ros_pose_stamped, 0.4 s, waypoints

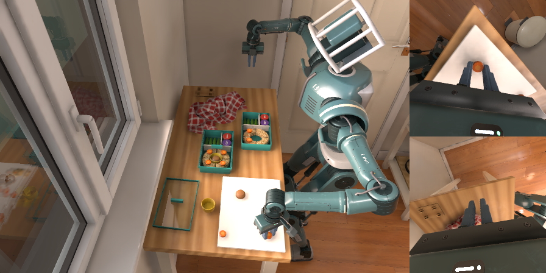R 359 -401 154, -1 -1 -100, -100 1 1, 13. L 295 522 25, -1 -1 -100, 87 49 -1, 24. Base. Camera 438 1136 1099, 9 -71 -70, -100 -10 -3
right_pose: {position: {x: 0.3589, y: -0.4005, z: 0.1536}, orientation: {x: 0.702, y: -0.712, z: 0.000, w: 0.004}}
right_gripper: {position: 0.0125}
left_pose: {position: {x: 0.2948, y: 0.5222, z: 0.0248}, orientation: {x: 0.506, y: 0.863, z: -0.006, w: 0.000}}
left_gripper: {position: 0.0237}
base: {forward: 0.0000, left: 0.0000, turn_left: 0.000}

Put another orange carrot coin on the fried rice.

left_pose: {position: {x: 0.2947, y: 0.5213, z: 0.0509}, orientation: {x: 0.506, y: 0.862, z: -0.005, w: 0.001}}
left_gripper: {position: 0.0213}
